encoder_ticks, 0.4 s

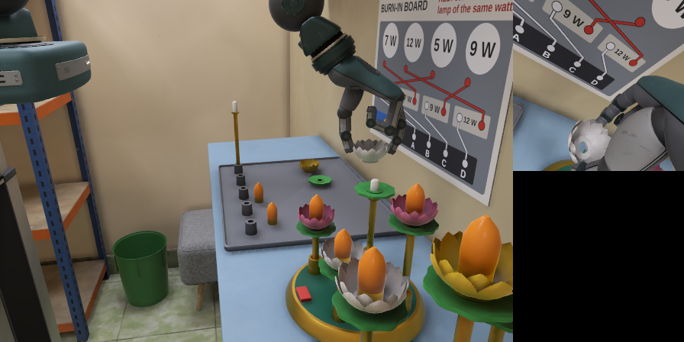R joints 20 43 104 -5 0, 624 -190 1008, 0 0 -100, 94 -35 0, 31, tips 15 15 124, 15 77 125, 6 45 63. Torso joints 790. Base. Camera 371 -736 1193, 12 92 -36, 99 -15 -3
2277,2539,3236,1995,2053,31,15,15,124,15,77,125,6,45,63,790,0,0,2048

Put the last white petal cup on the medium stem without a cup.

2325,2546,3218,2007,2047,16,16,27,123,16,67,124,6,45,63,790,0,0,2048
